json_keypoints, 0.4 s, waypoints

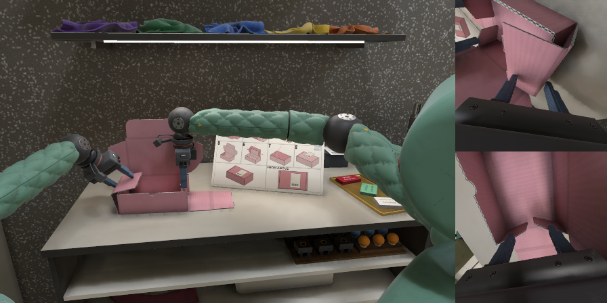R 894 54 83, 0 1 -100, 95 -30 0, 68. L 980 246 85, 32 -62 -72, 29 79 -54, 56. Base. Camera -30 325 505, 86 -41 -32, -43 -90 0
{"right": {"points": [894.3, 52.1, 202.8, 852.1, 66.9, 83.0, 936.5, 40.3, 82.6]}, "left": {"points": [941.0, 319.8, 171.1, 990.8, 275.6, 64.4, 968.8, 216.0, 105.7]}, "base": [0.0, 0.0, 0.000]}

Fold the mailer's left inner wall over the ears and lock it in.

{"right": {"points": [894.6, 52.0, 188.3, 850.6, 66.6, 68.8, 936.6, 39.8, 67.9]}, "left": {"points": [933.0, 277.8, 163.5, 993.7, 261.3, 55.4, 970.2, 197.5, 75.1]}}
